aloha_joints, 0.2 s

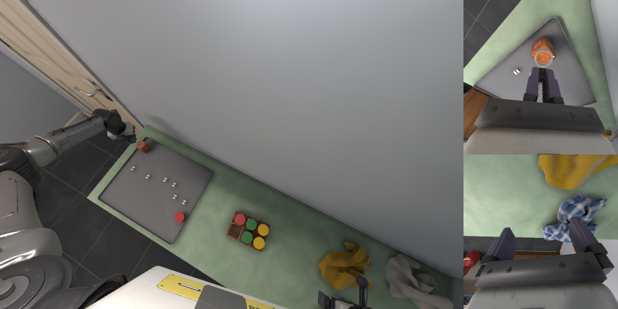R joints -6 91 -82 136 2 -45 88, 51 -400 168, 0 0 -100, 0 -100 0, 94. L joints 46 66 -79 68 85 -57 32, 445 587 144, 0 -1 -100, 51 -86 0, 11. Torso joints 581. Base. Head 15 69. Camera 214 15 885, 35 9 -93, 26 -97 0
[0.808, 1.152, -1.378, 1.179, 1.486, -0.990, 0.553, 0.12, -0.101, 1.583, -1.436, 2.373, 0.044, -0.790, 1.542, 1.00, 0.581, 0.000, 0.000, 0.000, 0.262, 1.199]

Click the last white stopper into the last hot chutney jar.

[0.799, 1.120, -1.376, 1.135, 1.485, -0.976, 0.542, 0.00, -0.101, 1.582, -1.436, 2.374, 0.044, -0.790, 1.542, 1.00, 0.581, 0.000, 0.000, 0.000, 0.263, 1.199]
